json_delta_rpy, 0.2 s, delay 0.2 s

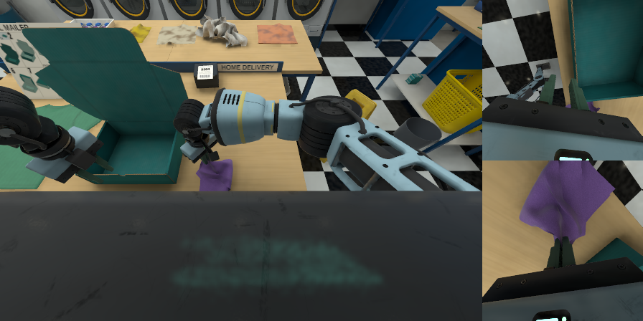R 424 127 56, 0 1 -100, -78 63 1, 3. L 316 372 170, 0 1 -100, 93 -36 -1, 27. Base. Head 0 60. Camera 131 0 561, 50 0 -87, 0 -100 0

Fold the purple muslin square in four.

{"right": {"position": {"x": 0.2, "y": 0.0, "z": 0.9}, "rotation": {"roll": 0.1, "pitch": 0.0, "yaw": -0.1}}}
